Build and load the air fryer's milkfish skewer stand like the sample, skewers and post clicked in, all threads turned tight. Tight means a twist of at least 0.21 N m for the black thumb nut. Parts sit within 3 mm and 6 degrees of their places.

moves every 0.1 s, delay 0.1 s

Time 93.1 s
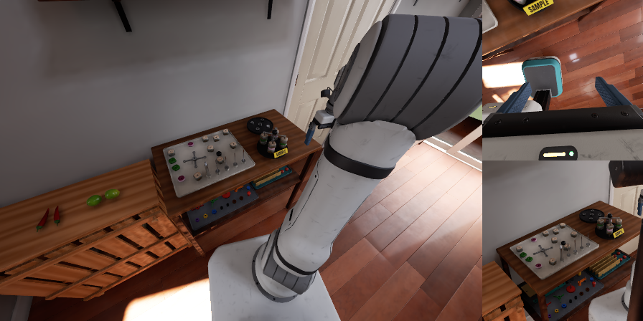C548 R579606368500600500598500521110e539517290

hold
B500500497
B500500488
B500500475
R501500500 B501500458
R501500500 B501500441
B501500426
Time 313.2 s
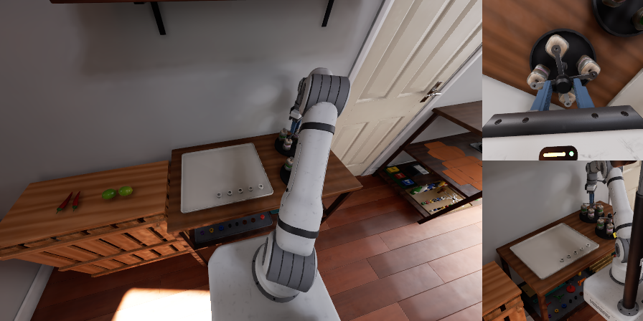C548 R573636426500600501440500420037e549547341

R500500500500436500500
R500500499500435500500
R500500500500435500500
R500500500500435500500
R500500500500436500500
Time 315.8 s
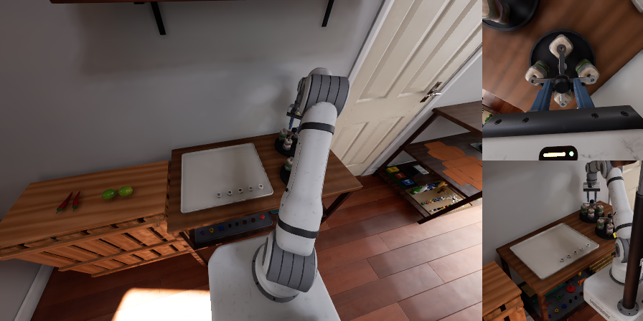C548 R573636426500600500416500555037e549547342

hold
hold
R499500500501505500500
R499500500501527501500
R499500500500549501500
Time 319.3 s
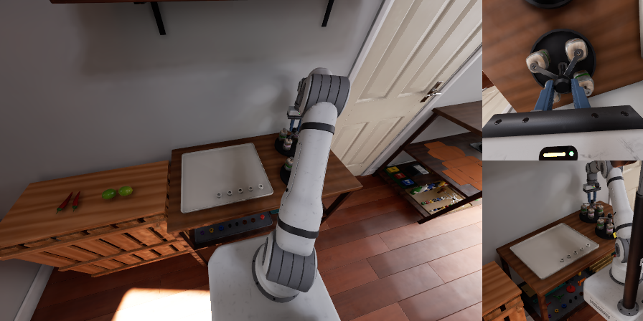C548 R573637426500600501400500507029e549547341

hold
hold
R500499500500485501500
R500500500500461500500
R500500500500442500500
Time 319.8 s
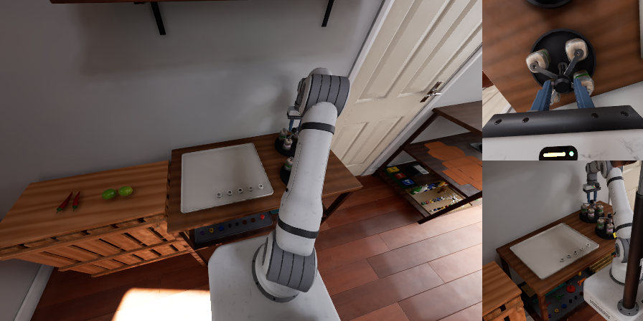C548 R573637426500600501400500501037e549547341

R500500500500436500500
R500499500500436500500
R500500500500436500500
R500500499500436500500
R500500500500435500500
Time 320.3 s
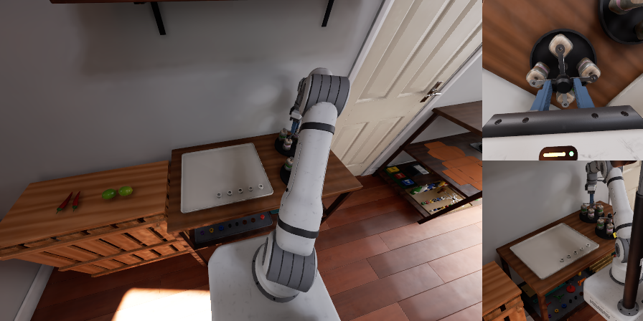C548 R573637426500600500459500409037e549547341

R500500500500435500500
R500500500500436500500
R500500499500436500500
R500499499500436500500
R500499500500435500500
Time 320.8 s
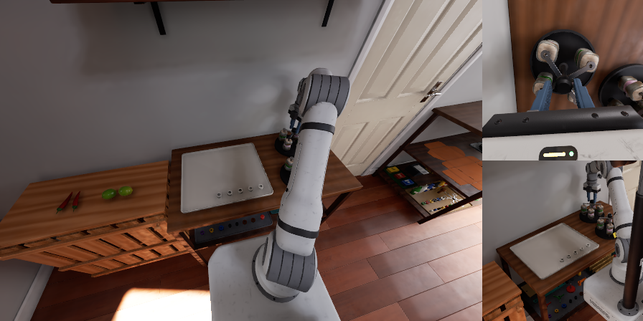C548 R573637426500600500555500416037e549547341

R500500500500435500500
R500500500500436500500
R500500500500436500500
R500499500500436500500
R500500500500435500500
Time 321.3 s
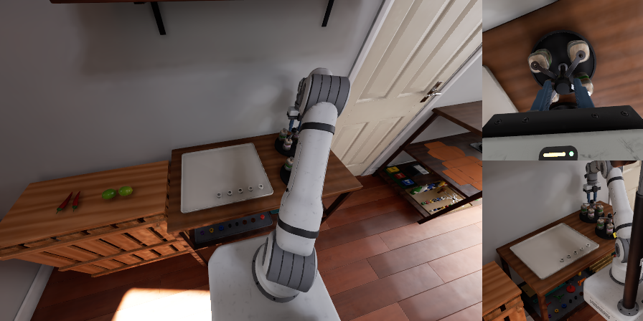C548 R573636426500600500599500512037e549547341

R500500500500436500500
R500500500500436500500
R500500500500436500500
R500500500500435500500
R500500499501435500500
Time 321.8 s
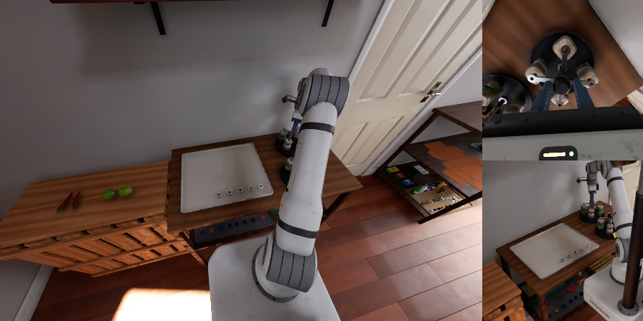C548 R573637426500600500523500597037e549547342

R500500499501436500500
R500499499500436500500
R500499500500436500500
R500500501500451500500
R500500500500475500500
